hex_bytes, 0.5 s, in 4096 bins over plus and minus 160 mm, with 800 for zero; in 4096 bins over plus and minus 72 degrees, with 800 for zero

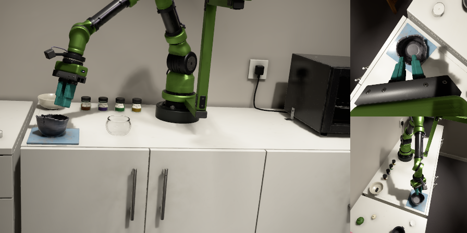R -320 355 1364, -17 95 -27, -85 0 52, 20. Camera 463, 2 26 96, 100 -8 0

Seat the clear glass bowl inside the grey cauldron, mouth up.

3B54CE6A48377FC76FC96
